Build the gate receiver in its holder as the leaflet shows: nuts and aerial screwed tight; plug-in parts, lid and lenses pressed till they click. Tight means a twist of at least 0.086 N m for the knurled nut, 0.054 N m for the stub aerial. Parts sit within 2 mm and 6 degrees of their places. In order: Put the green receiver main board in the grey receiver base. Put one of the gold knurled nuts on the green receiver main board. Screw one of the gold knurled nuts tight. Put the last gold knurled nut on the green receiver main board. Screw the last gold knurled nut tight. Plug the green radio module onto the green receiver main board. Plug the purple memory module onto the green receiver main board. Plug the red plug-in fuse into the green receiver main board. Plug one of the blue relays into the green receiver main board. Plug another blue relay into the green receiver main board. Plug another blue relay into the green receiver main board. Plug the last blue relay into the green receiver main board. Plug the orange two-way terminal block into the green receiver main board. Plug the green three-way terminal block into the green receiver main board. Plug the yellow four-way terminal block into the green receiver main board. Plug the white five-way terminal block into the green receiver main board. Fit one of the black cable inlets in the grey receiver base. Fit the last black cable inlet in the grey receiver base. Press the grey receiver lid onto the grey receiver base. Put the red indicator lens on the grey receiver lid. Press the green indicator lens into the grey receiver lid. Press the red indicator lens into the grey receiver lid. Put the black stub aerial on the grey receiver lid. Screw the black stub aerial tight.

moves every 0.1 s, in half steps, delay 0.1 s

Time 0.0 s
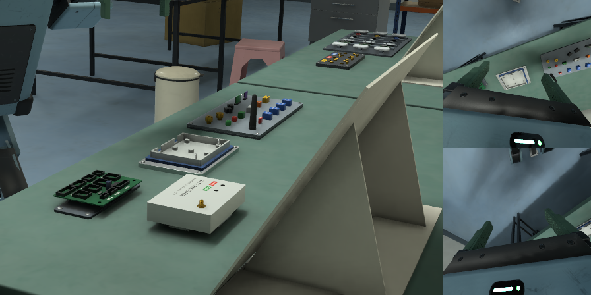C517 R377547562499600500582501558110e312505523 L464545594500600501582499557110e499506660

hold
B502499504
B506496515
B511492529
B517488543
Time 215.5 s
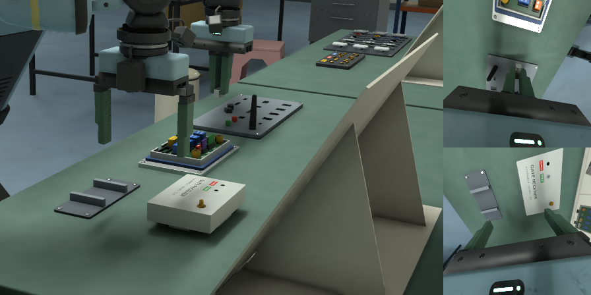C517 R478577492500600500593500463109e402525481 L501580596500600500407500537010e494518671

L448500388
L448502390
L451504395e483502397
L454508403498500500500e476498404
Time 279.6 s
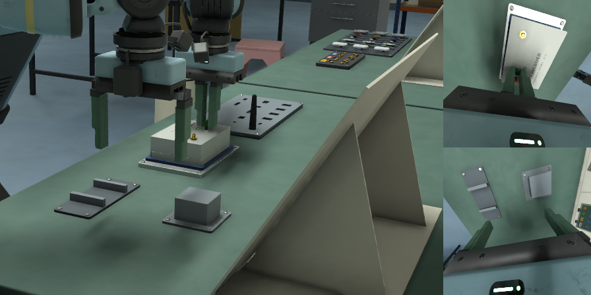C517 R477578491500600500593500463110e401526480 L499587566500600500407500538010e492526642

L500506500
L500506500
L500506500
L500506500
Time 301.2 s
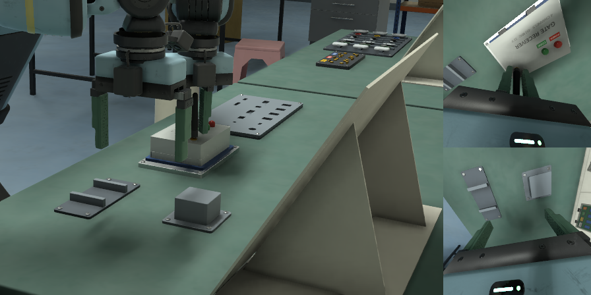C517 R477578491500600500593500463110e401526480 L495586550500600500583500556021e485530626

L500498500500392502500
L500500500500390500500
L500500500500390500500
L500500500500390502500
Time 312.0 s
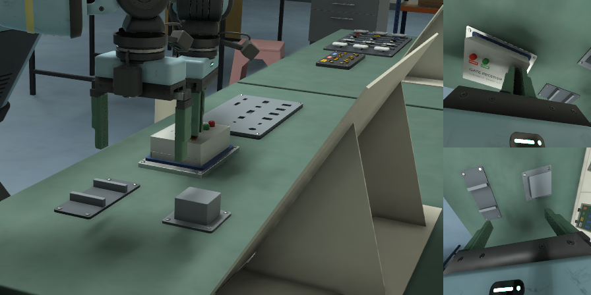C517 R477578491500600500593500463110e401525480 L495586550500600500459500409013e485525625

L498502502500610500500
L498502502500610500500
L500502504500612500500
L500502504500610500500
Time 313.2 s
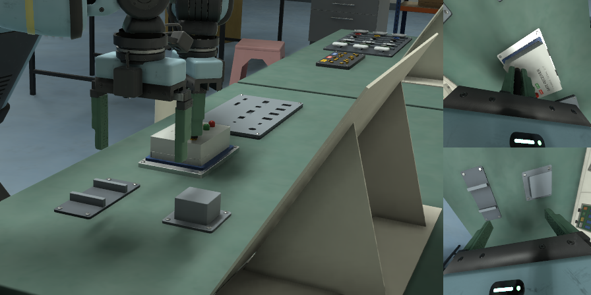C517 R477578491500600500593500463110e401526480 L494586550500600500480500598013e485530626

L502502502500610498500
L502502502500610498500
L502500502500610498500
L502500502500610498500
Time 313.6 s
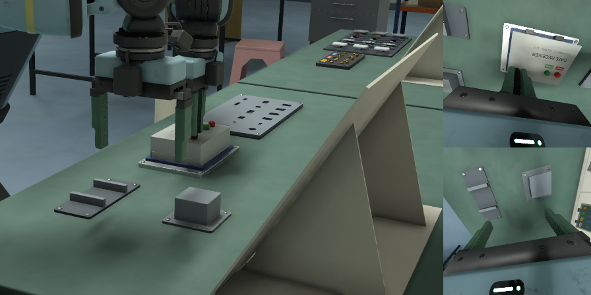C517 R477578491500600500593500463110e401526480 L494586550500600500560500580013e485531626

L502500502500610498500
L502500500500584498500
L502500500500540500500
hold
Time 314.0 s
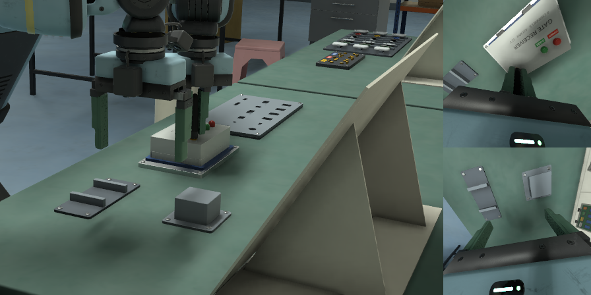C517 R477578491500600500593500463110e401526480 L495586550500600500597500524013e485532626

hold
L500500502500500500510
L500500502500500500508
L500500500
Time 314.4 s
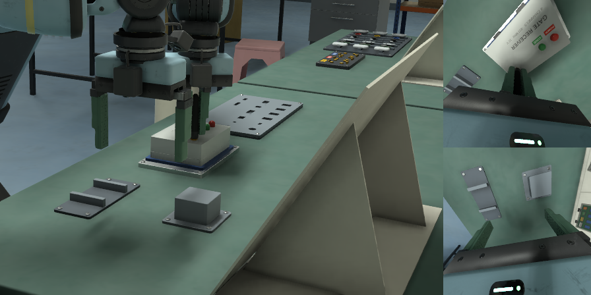C517 R477578491500600500593500463110e401526480 L495586550500600500597500523023e486532626

hold
L498500498500492500500
L500500500500454500500
L500500500500412500500e500492498
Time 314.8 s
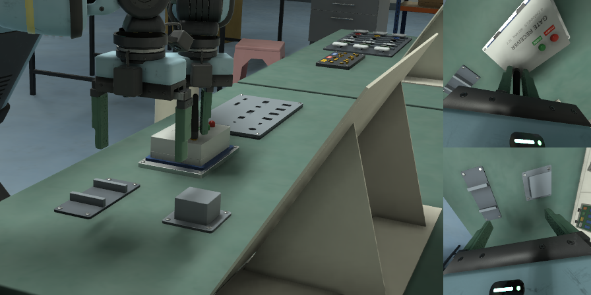C517 R477578491500600500593500463110e401526480 L495586550500600500596500530021e485532626

L500500500500394500500
L500500500500390500500
L500500500500390502500
L500500500500390502500
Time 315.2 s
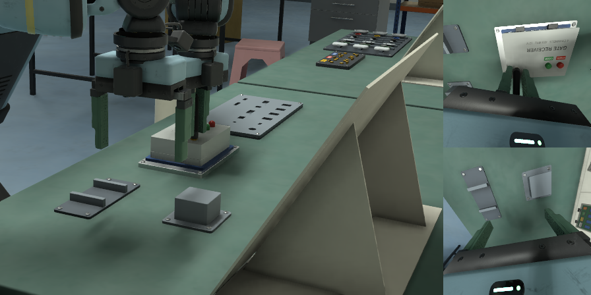C517 R477578491500600500593500463110e401526480 L495586550500600500545500589021e485530626

L500500500500390502500
L500500500500390500500e500492498
Re502496500 L500500500500390500500
L498498500500390500500
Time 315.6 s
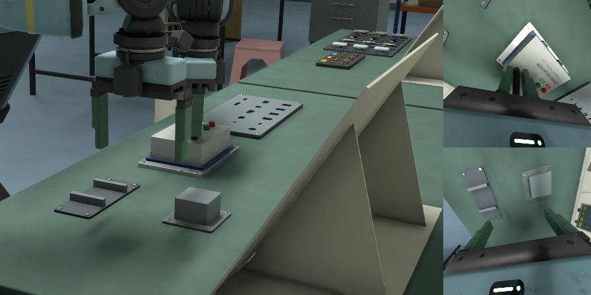C517 R477578491500600500593500463110e401526480 L495586550500600500464500593021e485529626

L500500500500390502500
L500502500500390502500
L500500500500390500500
L500500500500390500500
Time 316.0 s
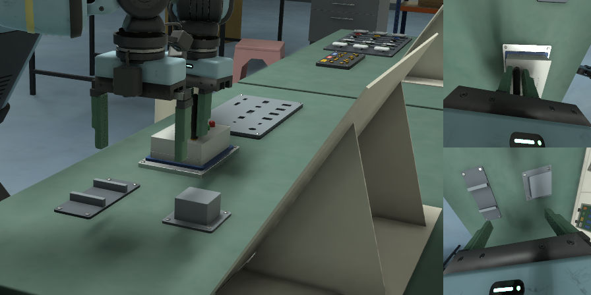C517 R477578491500600500593500463110e401525480 L495586550500600500407500536021e485528626

L500500500500390500500
L500500500500390500500e498486500
L500500500500390502500
L500498500500390502500
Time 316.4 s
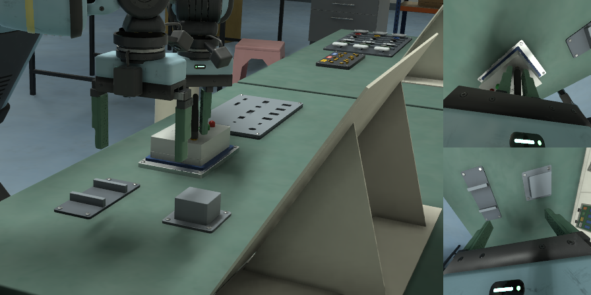C517 R477578491500600500593500463110e401526480 L495586550500600500411500455021e485526626

L500500500500390500500
L500500500500390500500
L500500500500390500500
L500500500500390500500
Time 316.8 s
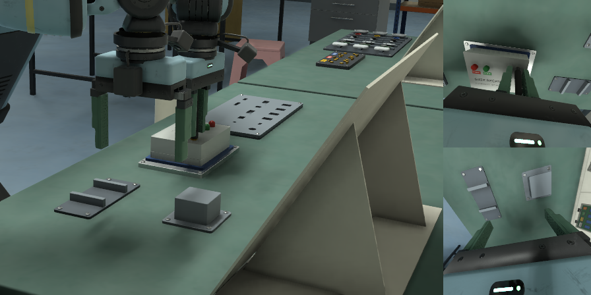C517 R477578491500600500593500463110e401526480 L495586550500600500474500403021e485524626

L500500500500390502500
L500500500500390502500
Re500500498 L500500500500390500500e496484497
L500500498500390500500
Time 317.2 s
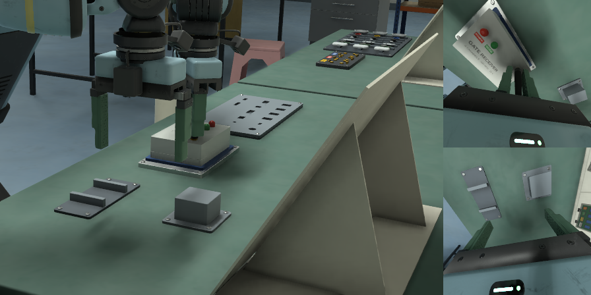C517 R477578491500600500593500463110e401526480 L495586550500600500554500416021e484522625

L500498500500390502500
L500500500500398502479
L500500500500436500500
L500500500500478500500
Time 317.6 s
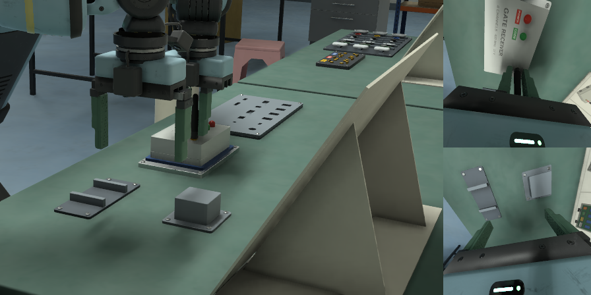C517 R477578491500600500593500463110e401526480 L495586550500600500597500477013e483520625

hold
L500500500500508500500
L500500500500546500500
L500500500500588500500
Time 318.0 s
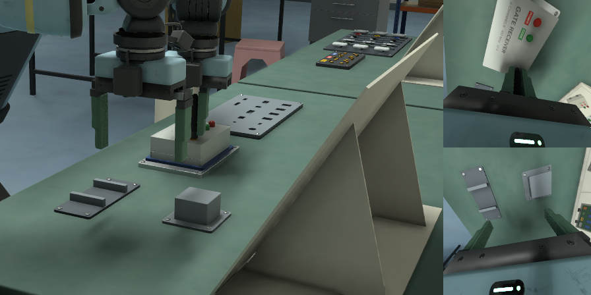C517 R477578491500600500593500463110e401526480 L495586550500600500597500475013e483521625

L500500500500606498500
L500500500500610498500
L500500500500610500500
L500500502500610500500
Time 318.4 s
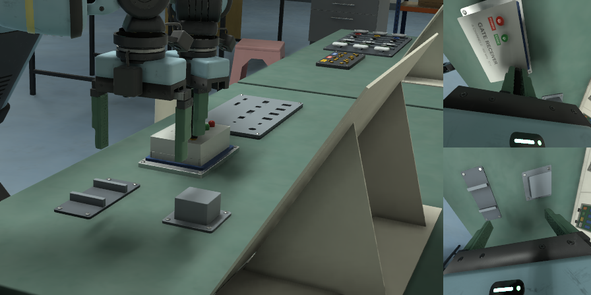C517 R477578491500600500593500463110e401526480 L495586550500600500549500413013e484523625

L498500502500610498500
L498500500500610498500
L498502502500610500500e502506500
L500502502500610500500
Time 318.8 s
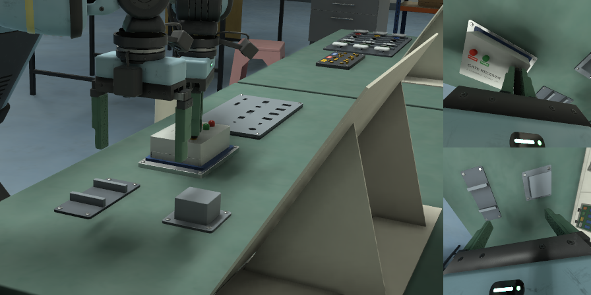C517 R477578491500600500593500463110e401526480 L495586550500600500469500405013e485525625

L498502502500610500500
L498502502500610500500
L500502502500612500500
L500502504500610500500
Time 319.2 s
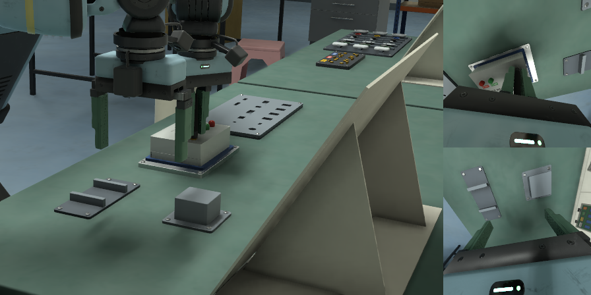C517 R477578491500600500593500463110e401526480 L495586550500600500408500460013e485527625

L500500504500610500500
L500500504500610500500
L500502504500610498500
L500502504500610498500e500498504
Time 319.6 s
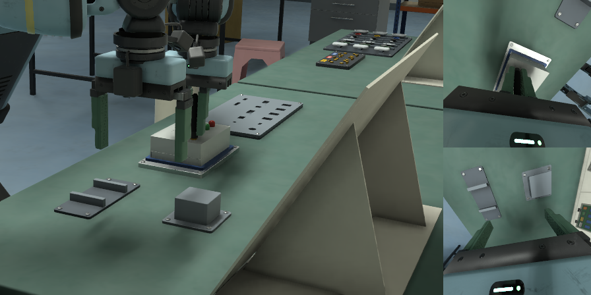C517 R477578491500600500593500463110e401526480 L495586550500600500409500541013e485529626

L502502504500610498500
L502502504500610500500
L502502504502610498500
L502502502500610498500
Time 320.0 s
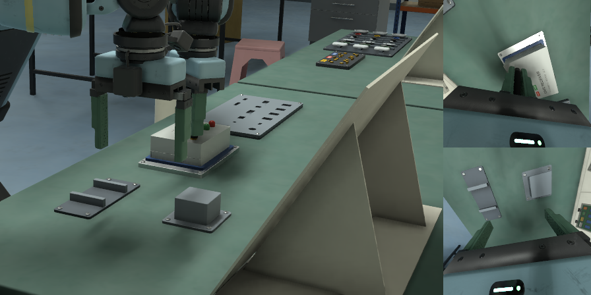C517 R477578491500600500593500463110e401525480 L494586550499600500470500595013e485529626

L502500502500610498500
L502500502500610498500
L502500502500610498500
L502500502500610498500
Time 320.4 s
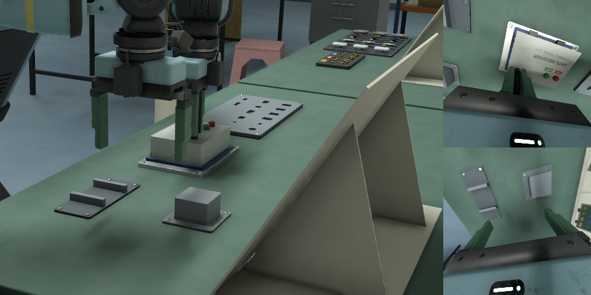C517 R477578491500600500593500463110e401525480 L495586550500600500551500586013e485530626

L502500502500610498500
L502500502500602498500
L500500500500562498500
L500500500500522500500
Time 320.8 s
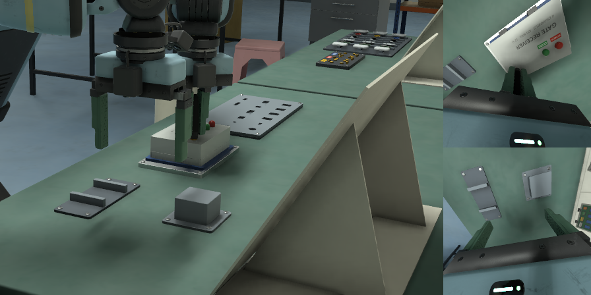C517 R477578491500600500593500463110e401525480 L495586550500600500596500527013e485531626

hold
hold
L500500500500500500510
L500500500500500500508
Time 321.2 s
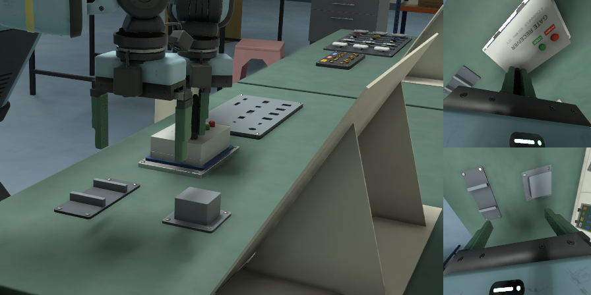C517 R477578491500600500593500463110e401525480 L495586550500600500597500523013e485531626

hold
L500500500
L500500500500492500500
L500500500500452500500
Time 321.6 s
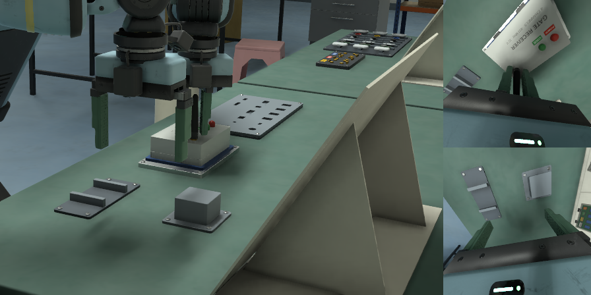C517 R477578491500600500593500463110e401525480 L495586550500600500597500523021e485531626

L500500500500412500500
L500500500500394500500
L500500500500390502500
L500500500500390502500
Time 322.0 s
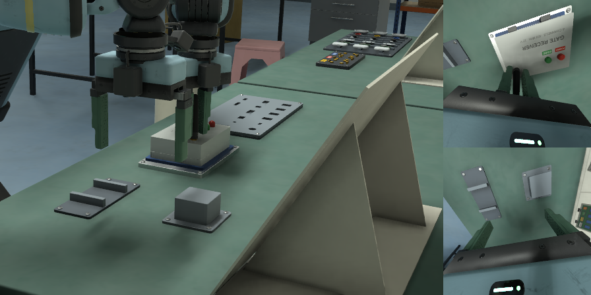C517 R477578491500600500593500463110e401525480 L495586550500600500563500578021e485531626

L500500500500390500500
L500500500500390500500
L500500500500390502500
L500500500500390502500e500492498
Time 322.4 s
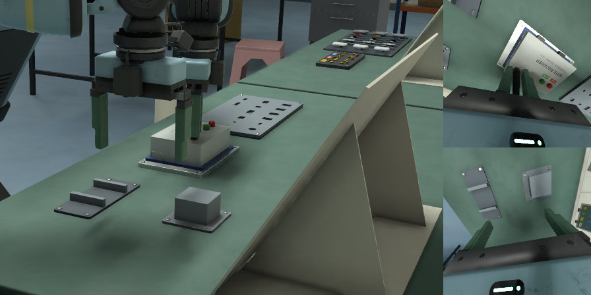C517 R477578491500600500593500463110e401525480 L495586550500600500484500599021e485531626

L500500500500390500500
L500498500500390500500
L500498500500390502500
L500500500500390502500
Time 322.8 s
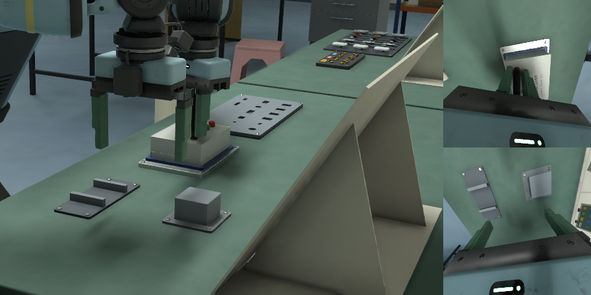C517 R477578491500600500593500463110e401525480 L495586550500600500416500555021e485529626

L500500500500390500500
L500500500500390500500
L500500500500390500500
L500500500500390502500e498486500
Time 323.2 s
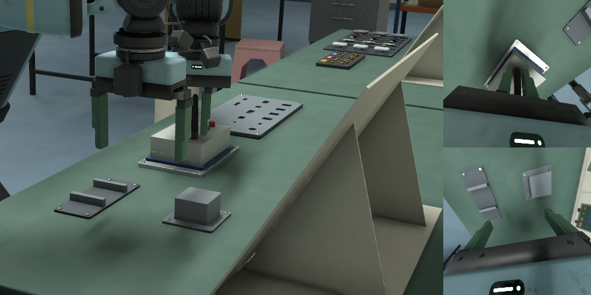C517 R477578491500600500593500463110e401525480 L495586550500600500403500474021e485529626

L500500500500390502500
L500500500500390500500
L498502500500390500500
L500498500500390502500
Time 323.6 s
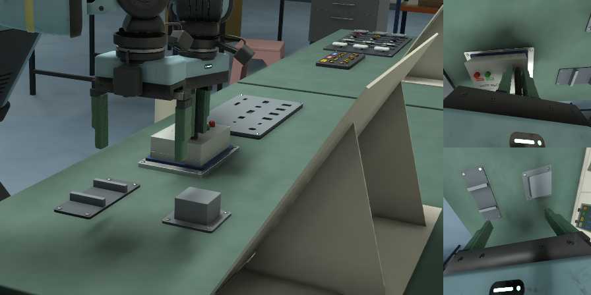C517 R477578491500600500593500463110e401525480 L495586550500600500454500411021e485526626

L502500500500390502500
L502500500500390500500
L500500500500390500500
L498500500500390502500
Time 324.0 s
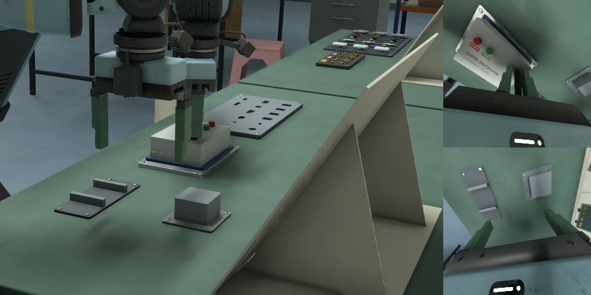C517 R477578491500600500593500463110e401525480 L495586550501600500536499407021e485525626

L498500500500390502500
L500500500500390502500
L500500500500398502479
L500500500500436500500
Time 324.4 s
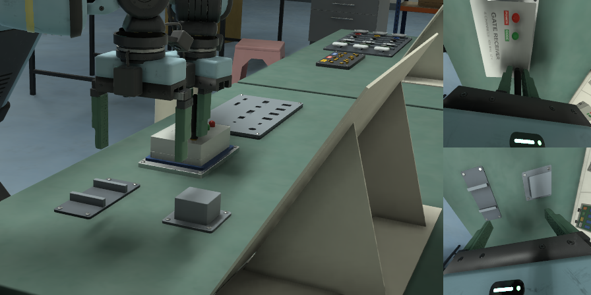C517 R477578491500600500593500463110e401525480 L495586550500600500593500463020e484524626

L500500500500478500500
L500500500500496500500
L500500500500508500500
L500500500500548500500
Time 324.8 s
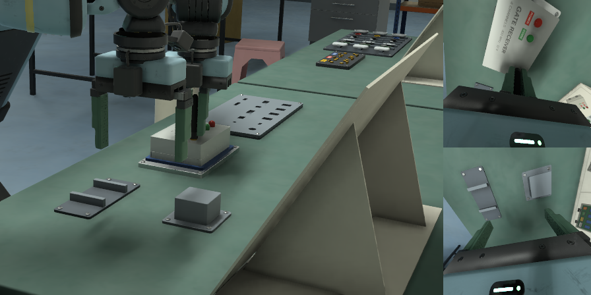C517 R477578491500600500593500463110e401525480 L495586550500600500598500481012e484524626

L500500500500588500500
L500500500500606498500
L500500500500610498500
L500500500500610498500
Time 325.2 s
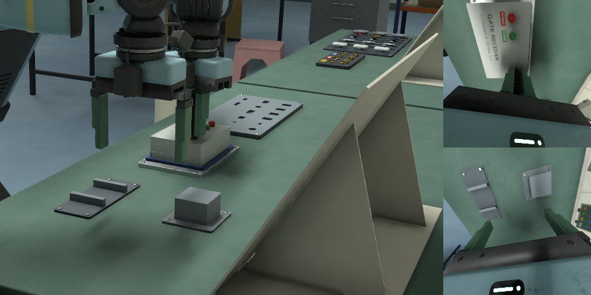C517 R477578491500600500593500463110e401525480 L495586550500600500566500425012e485526626

L500500500500610498500
L498500500500610498500
L498500500500610500500e500502500
L500502502500612500500
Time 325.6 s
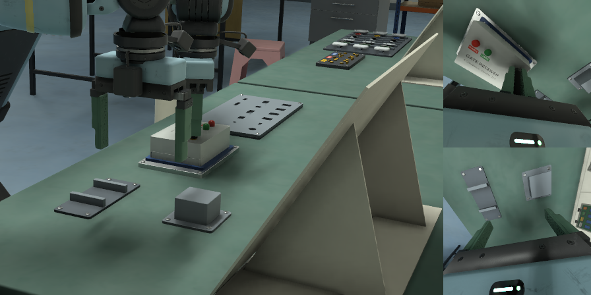C517 R477578491500600500593500463110e401525480 L495586550500600500489500401012e485527625

L498502502500612500500
L498502502498610500500
L500502502498610500500
L500502502500610500500
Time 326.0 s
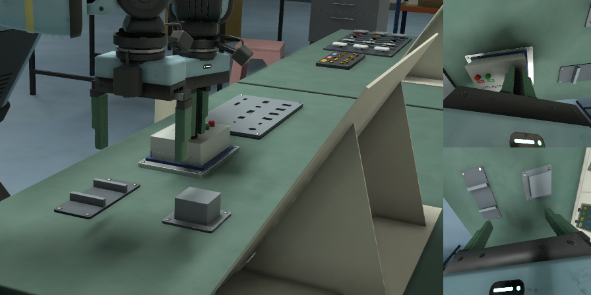C517 R477578491500600500593500463110e401525480 L495586550500600500418500442012e485528626

L500502504500610500500
L500500504500612500500
L500502504500612498500
L500502504500610498500
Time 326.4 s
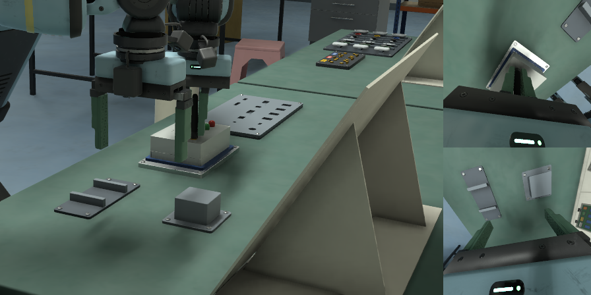C517 R477578491500600500593500463110e401525480 L495586550500600500403500523012e485530626

L500502504500610500500
L502502504500610500500
L502500504500610498500
L500500502500612498500
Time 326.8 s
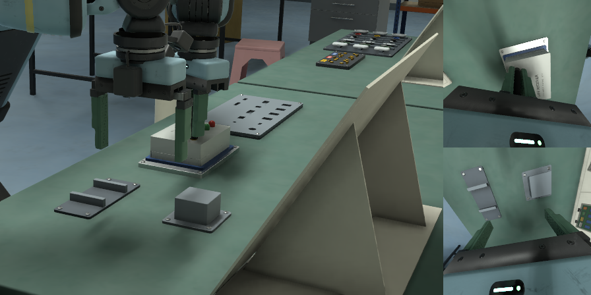C517 R477578491500600500593500463110e401525480 L495586550500600500451500587013e485531626

L498500500500612500500
L498502502502612500500
L498502502500612498500
L498500502500612498500
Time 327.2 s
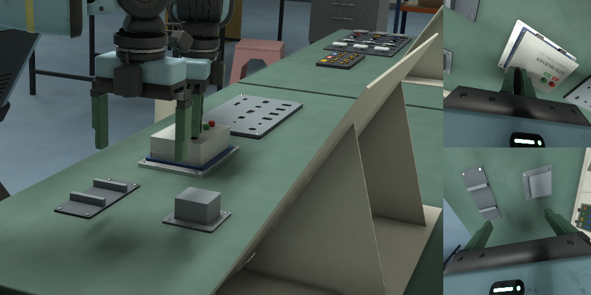C517 R477578491500600500593500463110e401525480 L495586550500600500532500595014e485532626

L500500502502604500500
L500500502502566500500
L500500502500524500500
hold
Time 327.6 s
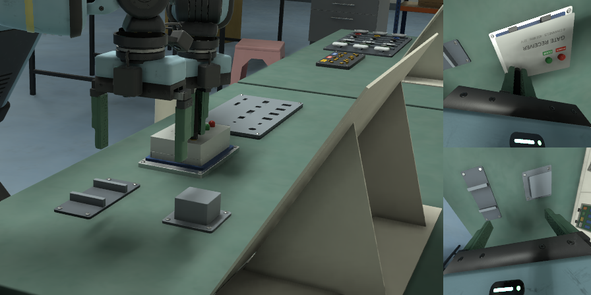C517 R477578491500600500593500463110e401525480 L495586550500600500580500560013e485532626

hold
L502500502500500500510
L502500502500500500508
hold
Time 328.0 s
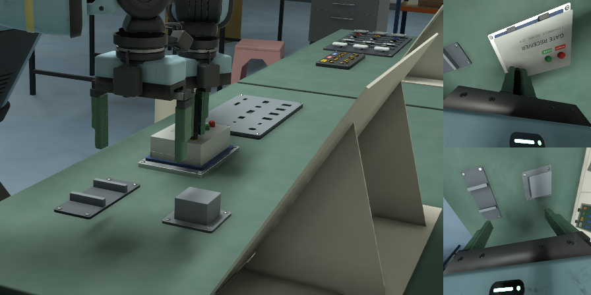C517 R477578491500600500593500463110e401525480 L495586550500600500580500559023e485532626

hold
hold
hold
L500490498e498486498
L500478498
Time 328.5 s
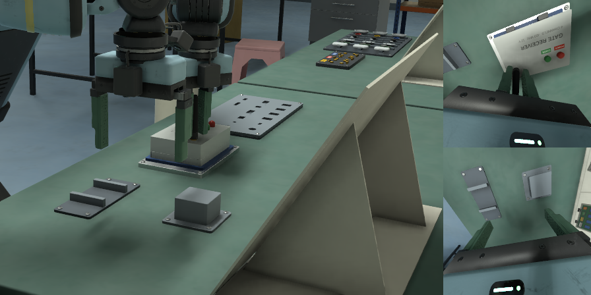C517 R477578491500600500593500463110e401525480 L495586550500600500580500559021e485531626

L500462500
L500450502
L500436500
L500430500
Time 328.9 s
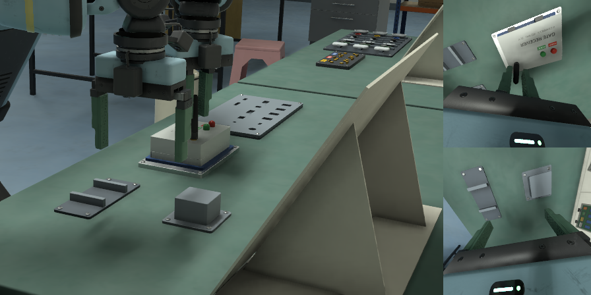C517 R477578491500600500593500463110e401525480 L495575550500600500580500559021e485525626

L498436502
L497444508500502500529
L493448525
L492448545
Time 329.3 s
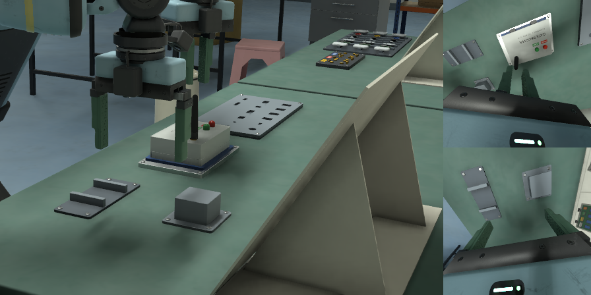C517 R477578491500600500593500463110e401525480 L494562553500600500581500559035e485518628

L486448566
L482452581
L480462585
L480478581
